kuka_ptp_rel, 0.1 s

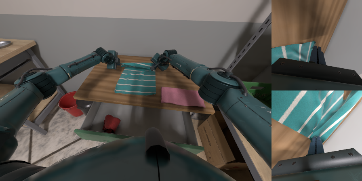R joints 77 -2 -85 23 -96 38 -131, 752 -24 870, 60 33 -73, 24 80 55, 2. L joints 68 33 -71 63 53 -43 -57, 727 231 884, 72 -14 -68, 69 1 72, 2. Torso joints 366. Base. Camera 108 12 1294, 67 10 -73, 15 -99 0

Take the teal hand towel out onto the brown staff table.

R: PTP_REL {A1 0.47, A2 -0.10, A3 -3.80, A4 2.49, A5 -3.86, A6 1.54, A7 1.42}
R: GRIP(0.2)
L: PTP_REL {A1 -0.70, A2 0.29, A3 -0.36, A4 1.00, A5 -0.35, A6 -1.34, A7 1.08}
L: GRIP(0.0)
